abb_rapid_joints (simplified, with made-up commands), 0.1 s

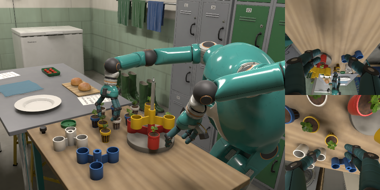R joints 102 33 -65 67 82 -80 -90, 622 1 131, 12 20 -97, -82 58 2, 62, tips 0 -40 146, 12 39 147, -12 39 147. L joints 80 124 -69 124 -51 53 35, 379 365 201, 18 -40 -90, 91 42 0, 61, tips 0 40 146, 12 -39 147, -12 -39 147. Torso joints 409. Base. Camera 616 1172 675, -13 -93 -35, -99 12 3
T_ROB_R: MoveAbsJ [102.2,32.8,-64.6,66.5,82.0,-80.3,-90.2], v10, fine, tool0;
T_ROB_R: g_MoveTo 61.8;
T_ROB_R: Set_thumb [0.0,-40.1,145.6];
T_ROB_R: Set_index [11.5,38.5,146.5];
T_ROB_R: Set_middle [-11.5,39.2,147.0];
T_ROB_L: MoveAbsJ [79.8,123.7,-68.9,124.0,-50.8,53.2,35.0], v10, fine, tool0;
T_ROB_L: g_MoveTo 61.4;
T_ROB_L: Set_thumb [0.0,39.9,145.7];
T_ROB_L: Set_index [11.5,-38.5,146.8];
T_ROB_L: Set_middle [-11.5,-38.7,146.9];
Set_torso [409.1];
Set_base [0.0,0.0,0.0];

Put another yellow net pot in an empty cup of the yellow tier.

T_ROB_R: MoveAbsJ [102.1,31.8,-64.7,64.8,81.4,-79.5,-90.4], v80, fine, tool0;
T_ROB_R: g_MoveTo 62.4;
T_ROB_R: Set_thumb [0.0,-40.4,145.6];
T_ROB_R: Set_index [11.5,38.7,146.6];
T_ROB_R: Set_middle [-11.5,39.5,147.0];
T_ROB_L: g_MoveTo 62.1;
T_ROB_L: Set_thumb [0.0,40.5,145.7];
T_ROB_L: Set_index [11.5,-38.7,146.9];
T_ROB_L: Set_middle [-11.5,-39.5,146.9];
Set_base [0.0,-0.2,0.0];
